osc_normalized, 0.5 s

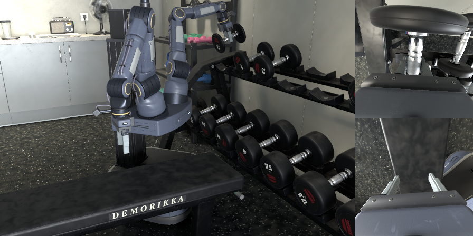R 140 -558 617, 0 0 -100, -70 71 0, 79. L 251 653 910, 25 24 -94, 71 -71 1, 32. Camera 763 -1534 1096, -36 88 -31, 93 37 -2

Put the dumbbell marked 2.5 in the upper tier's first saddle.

[0.000, 0.000, 0.000, 0.000, 0.000, 0.000, -0.44, 0.044, 0.226, -0.412, 0.010, -0.006, 0.003, 0.99]
